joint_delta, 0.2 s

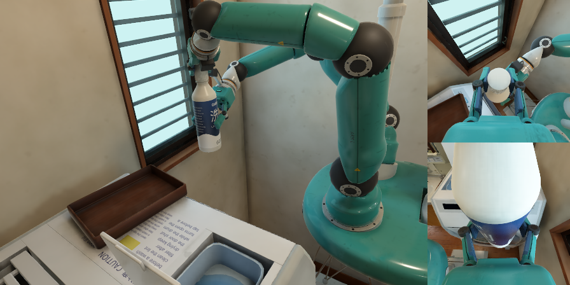R joints -36 44 77 52 48 -90, 470 260 144, -6 89 -45, 100 7 0, 70. L joints 7 -6 86 26 63 -59, 478 249 303, 63 -54 -55, -64 -77 1, 35. Torso joints 583. Camera -40 851 457, 57 -69 -44, -80 -60 -10

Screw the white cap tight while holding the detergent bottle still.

R503507487497519497491 L502508484500522493465
